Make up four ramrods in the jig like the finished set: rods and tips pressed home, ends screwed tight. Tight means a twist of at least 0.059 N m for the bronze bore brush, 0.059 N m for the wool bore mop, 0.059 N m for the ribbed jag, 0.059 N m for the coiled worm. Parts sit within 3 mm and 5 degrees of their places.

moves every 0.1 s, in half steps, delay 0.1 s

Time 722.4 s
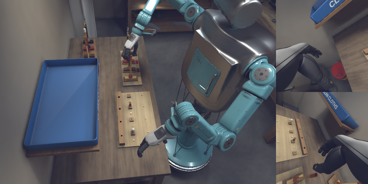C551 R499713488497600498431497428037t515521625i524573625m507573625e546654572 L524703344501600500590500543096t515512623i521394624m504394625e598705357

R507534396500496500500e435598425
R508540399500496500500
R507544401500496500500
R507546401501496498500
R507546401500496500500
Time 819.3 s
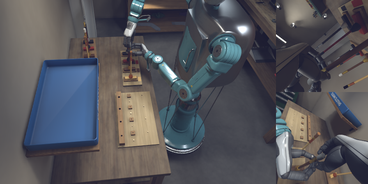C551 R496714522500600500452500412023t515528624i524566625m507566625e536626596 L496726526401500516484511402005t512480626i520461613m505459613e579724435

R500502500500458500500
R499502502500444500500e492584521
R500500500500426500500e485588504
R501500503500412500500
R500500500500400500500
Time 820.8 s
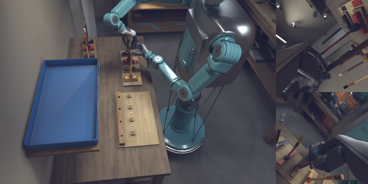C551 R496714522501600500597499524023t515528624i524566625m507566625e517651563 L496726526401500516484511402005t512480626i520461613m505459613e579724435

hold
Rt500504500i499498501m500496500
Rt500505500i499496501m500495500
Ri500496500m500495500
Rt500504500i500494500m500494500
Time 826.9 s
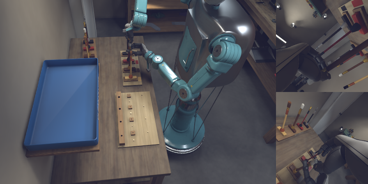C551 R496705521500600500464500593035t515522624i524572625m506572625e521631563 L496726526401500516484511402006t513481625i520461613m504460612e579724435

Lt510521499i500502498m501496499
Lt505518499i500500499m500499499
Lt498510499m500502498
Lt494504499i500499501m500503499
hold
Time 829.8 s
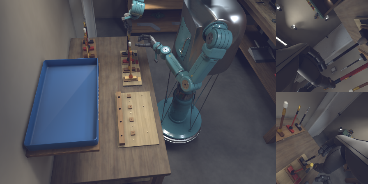C551 R493702548500600500464500593035t515522624i524572625m506572625e518630589 L510726552401500516484511402027t515503624i520462612m505460610e586727455

hold
hold
hold
hold
hold
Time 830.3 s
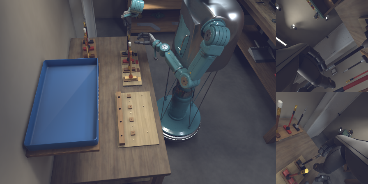C551 R493702551500600500463500593035t515522624i524572625m506572625e518630593 L509726555401500516484511402027t515503624i520462612m505460610e585727460

hold
hold
hold
hold
R504502479500492500500t500503500m500499500 L492500480
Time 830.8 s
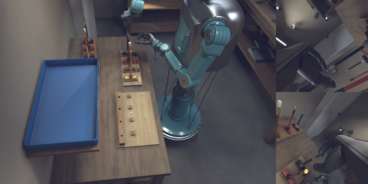C551 R493702552500600500464500593035t515522624i524572625m506572625e518630593 L509726556401500516484511402027t515503624i520462612m505460610e585727460

R507504459500484500500t501508499i500498500m500496499 L480500459
R506504452500482500500t500503500i500500501m500499500 L460500455
R506504461500478500500t500499500i500499500 L446500466
R504504479500446500500 L445500486
R501504494498412499500i500499500e512482548 L453500496
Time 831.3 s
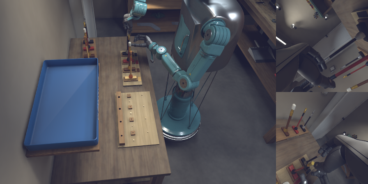C551 R494703543500600500451500587029t515526624i524571626m506570625e517630588 L502726548401500516484511402027t515503624i520462612m505460610e582725454

R502504501498394499500 L467500499
R504502502500392500500 L479500496
R502502501500392500500e528496599
R502504501498392499500
R501504503498390499500e541512597
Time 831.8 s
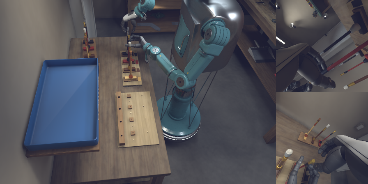C551 R494704542500600500401500514031t515524624i524570626m506570625e521628606 L494726547401500516484511402027t515503624i520462612m505460610e578724456

R499504502500394500500
R499502502500408500500e533502555
R499502502498422499500e524488528 L499500497
R499502502498428499500
R497500501498434499500
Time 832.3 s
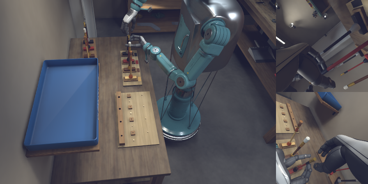C551 R495705543500600501427501431031t515524624i524570626m506570625e530628624 L494726547401500516484511402027t515503624i520462612m505460610e578724456

R496500500500440500500e496532512
R496502498500442500500e490566520
R499504502500438500500e487580516
R499502502500426500500
R500504500500414500500
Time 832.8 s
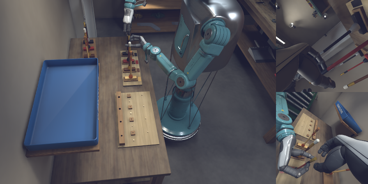C551 R494705543500600501476501403031t515524624i524570626m506570625e530638628 L494726547401500516484511402027t515503624i520462612m505460610e578724456

R501502498500404500500
R501504498500396500500 L500500500
R498504499497390501500e456524418
R498504499500390500500 Le503500504
R501504498502390501500
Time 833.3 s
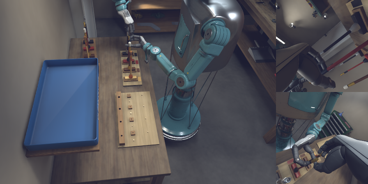C551 R494706543500600500561500421031t515524624i524570626m506570625e520650614 L494726547401500516484511402027t515503624i520462612m505460610e578724456

R501504498502390501500e473506402
R498504499501390503500
R497504501501392503500e488486413
R499502502504422502500
R499500502504466502500
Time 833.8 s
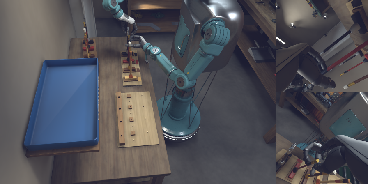C551 R494707542501600499600499509031t515524624i524570626m506570625e513651590 L494726547401500516484511402027t515503624i520462612m505460610e578724456

hold
hold
R498500499
Lt500497500
Lt500476500
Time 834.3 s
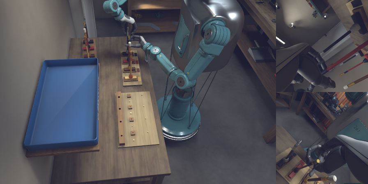C551 R494707543500600500597500524031t515524624i524570626m506570625e513650587 L494726547401500516484511402027t515503624i520462612m505460610e578724456

Lt498475501
Lt498476500
Lt500481499
Lt501480498
Lt501479496
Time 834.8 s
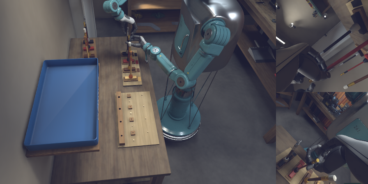C551 R494707543500600500597500524031t515524624i524570626m506570625e513650586 L494726547401500516484511402002t513477625i520461613m505459610e578724456

Lt501479496i500504497m501503498
Lt500481495i499507494m501506496
Li498510492m502509494
Li498511491
hold
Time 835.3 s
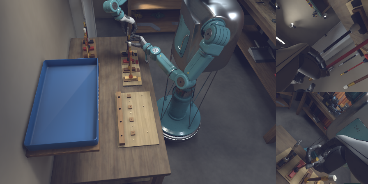C551 R494707543500600500597500524031t515524624i524570626m506570625e513650586 L494726547401500516484511402000t513473625i520460613m505458611e578724456

hold
R502516501500498500500t500503500i500496500m500496500
R504532502t500505500i500494500m500495500
R504534502i500494500m500495500
R500528500t500504500i500494500m500495500e502508501
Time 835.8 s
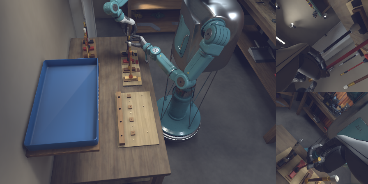C551 R494710543500600500597500525026t515526624i524567626m506567625e513652587 L494726547401500516484511402000t512475625i520461612m505459610e578724456

R500518500t500504500i500494500m500495500e498502495
R500508500t500504500i500494500m500495500
R500502500t500504500i500494500m500495500
Rt500504500i500494500m500495500
Rt500504500i500494500m500494500
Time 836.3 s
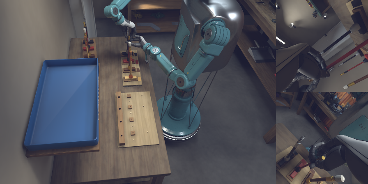C551 R494715543500600500597500525012t515532624i524558626m506560626e513653586 L494726547401500516484511402000t512475625i520461612m505459610e578724456

Rt500504500i500494499m500500499
Rt500504500m500501499
R500502500t500501499i499498499m500497498
Rt500504498i499498499m500493498
R500504500500508500500t500504498
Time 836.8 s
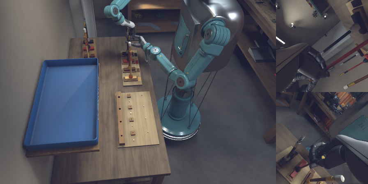C551 R494715543500600500597500525003t515537624i524550625m506559625e513653586 L494726547401500516484511402000t512475625i520461612m505459610e578724456

R500502500500546500500
R499502502500588500500t500505499i500499500e505506561
R498502504500610500500t500506498i499498499m499494498
R499502502500614500500t500507498m499493498e523500601
R502502501500614500500t500508497i499497499m499492497
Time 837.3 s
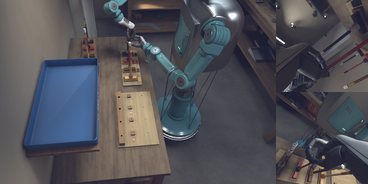C551 R494715543500600501596500472001t516537624i523549625m507557626e515654598 L494726547401500516484511402000t512475625i520461612m505459610e578724456

R502500501500614500500t500509497e538486602
R499500502497614501500
R499500502497610501500e545470583
R500500500497596501500e534458553
R500500500500582500500
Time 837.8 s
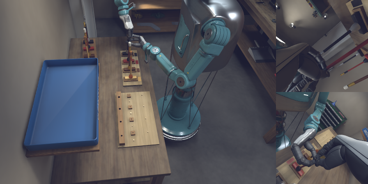C551 R495715543500600501525501403000t516538623i523549625m506557626e524650622 L494726547401500516484511402000t512475625i520461612m505459611e578724456

R498500499500574500500e517440511
R499500502499566502500
R502500501499558502500e507466499
R502502501500554500500e504504509 Le503500499
R500502500500556500500t500505498e502532514
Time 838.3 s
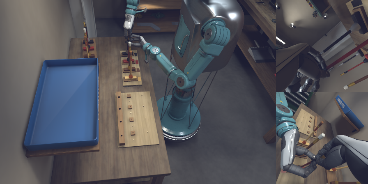C551 R495715543500600501461501408000t515539623i523549625m506557626e529637626 L494726547401500516484511402000t512475625i520461612m505459611e578724456

R500502500500568500500t499504499i500499499e499552511
R497502501500586500500t499505499
R497500501499600502500t500507498i500499499m500492496
R498500499499608502500m500492496e458514432
R498500499500612500500i499498500
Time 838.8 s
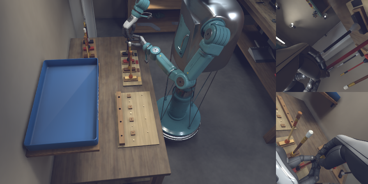C551 R495715543501600500411501455000t515539623i523548624m506557626e526646624 L494726547401500516484511402000t512475625i520461612m505459611e578724456

R498500499502612501500
R497500501502614501500e461518400
R499500502502614501500e471502398
R499500502502612501500e481472399 Le503500499
R499500502502612501500e490448403
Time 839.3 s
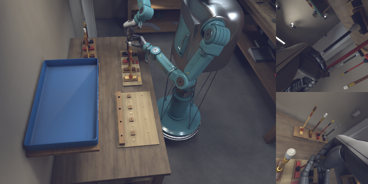C551 R495715542501600499416501554000t515538623i523548624m506556626e515649600 L494726547401500516484511402000t512475625i520461612m505459611e578724456

R499500502502592501500e498452423
R499500502502548501500
hold
R501500503
hold
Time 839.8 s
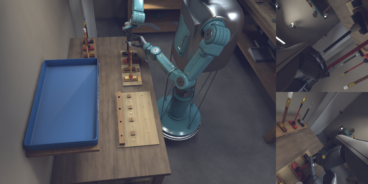C551 R495715542500600500464500593000t515538623i523548624m506556626e514641584 L494726547401500516484511402000t512475625i520461612m505459611e578724456

Rt500506498m500494497
Rt500502499i500499500m500498499
R499498502t500499500i500501500m500501500
Rt500499500m500501500
Rt500499500i500503500m500502500
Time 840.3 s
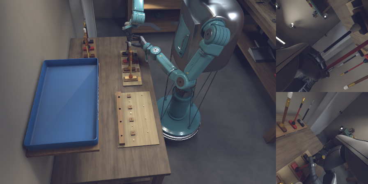C551 R495715542500600500464500593000t515537624i523547624m506557626e514641584 L494726547401500516484511402000t512475625i520461612m505459611e578724456

Rt500498500i500504500m500502499
Rt500495500i500508500m500505499
Rt501493500i501516501m500505499
Rt501492500i501516501m500503500
Rt500497500i501508501
